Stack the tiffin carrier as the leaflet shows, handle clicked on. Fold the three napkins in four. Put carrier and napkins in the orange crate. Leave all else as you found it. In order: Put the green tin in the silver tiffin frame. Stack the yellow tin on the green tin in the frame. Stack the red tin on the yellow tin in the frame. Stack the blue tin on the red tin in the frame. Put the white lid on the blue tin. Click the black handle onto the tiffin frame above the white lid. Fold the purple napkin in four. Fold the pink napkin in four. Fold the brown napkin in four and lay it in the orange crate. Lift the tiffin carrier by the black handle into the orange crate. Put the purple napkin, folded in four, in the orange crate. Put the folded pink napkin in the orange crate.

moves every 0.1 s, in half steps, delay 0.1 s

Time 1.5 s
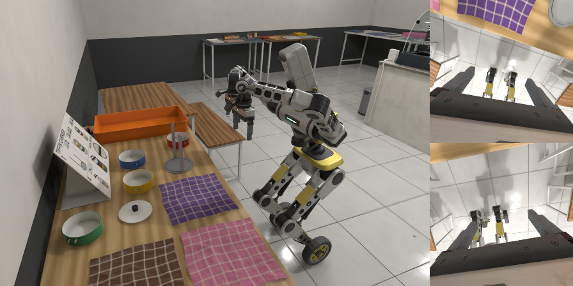C529 R522653598500600500458500591110e533609668 L528638520500600500458500591110e594596494

hold
R500496500 L500496500
R500484500e500484500 L500484500e500484500
R500466500e500466500 L500466500e500466500
R500454500e500456500 L500452500e500456500
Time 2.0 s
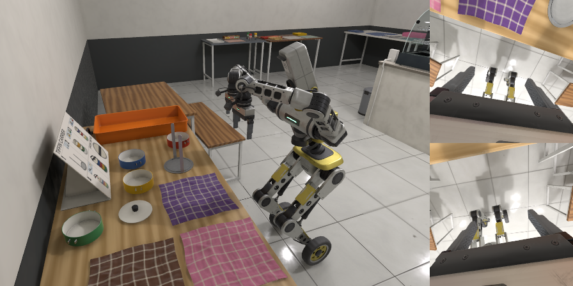C529 R522650598500600500458500591110e534608668 L527636520500600500458500591110e594595494

R500448500e502454499 L500448500e499456503
R500450500e502456499 L500452500e499456503
R500456500e500458500 L500458500e500458500
R500460500e500458500 L500460500e500458500
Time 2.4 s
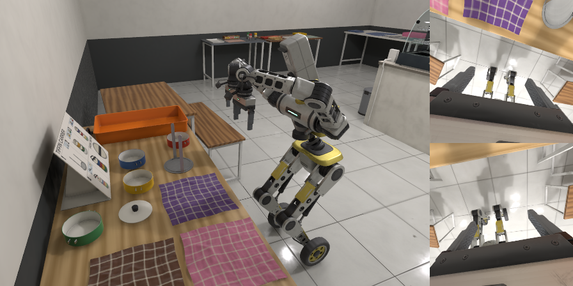C529 R522640598500600500458500591110e534599668 L528625520500600500458500591110e594586494

R500462500e500460500 L500460500e500458500
R500460500e500460500 L500460500e500458500
R500460500e500460500 L500462500e499460498
R500468500e498462501 L500470500e500462496
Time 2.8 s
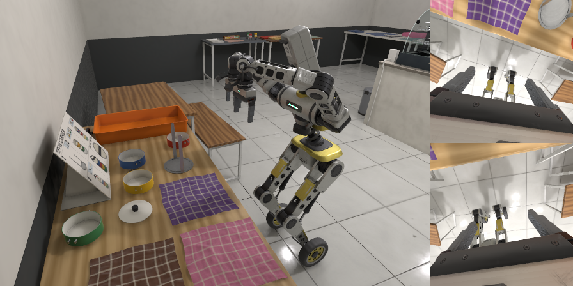C529 R522631598500600500458500591110e534590668 L528617520500600500458500591110e594577494

R500484500e498474501 L500482500e500472496
hold
hold
L500500500
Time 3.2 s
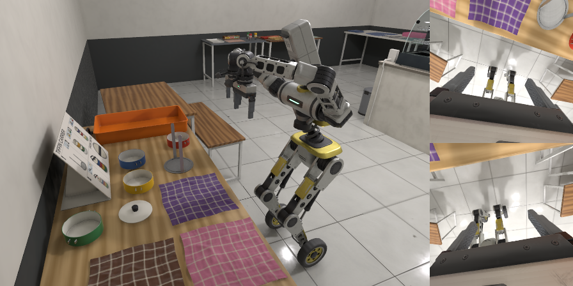C529 R522628598500600500458500591110e533584668 L528614520500600500458500591110e594571494

hold
hold
B500500505
B500500517
B500500532
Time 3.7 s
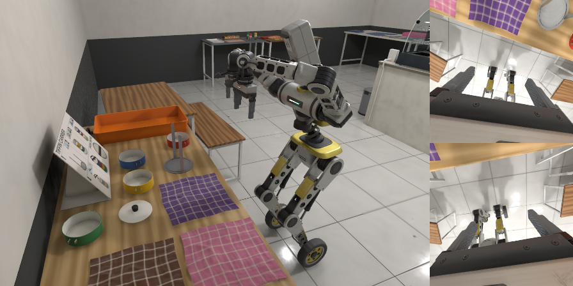C529 R522628597500600500457500591110e533584668 L528613519500600500458500591110e594571493

R501500497 L501500497 B500500546
B500500557
R501500497 L501500497 B500500566
L502500499 B500500572
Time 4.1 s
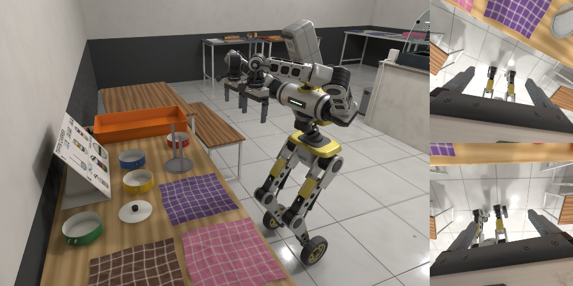C529 R522628582500600500445500583110e524584656 L539614506500600500445500583110e606571491

B500500575
B500500573
B500500568
B500500560
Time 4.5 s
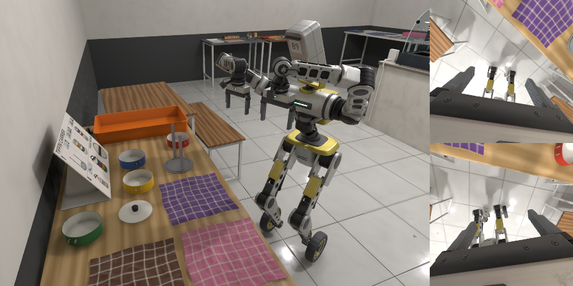C529 R525628560500600500428500570110e511584633 L559614490500600500428500570110e627571489

B500500549
B500500536
R498500501 B500500521
L498500501 B501500507
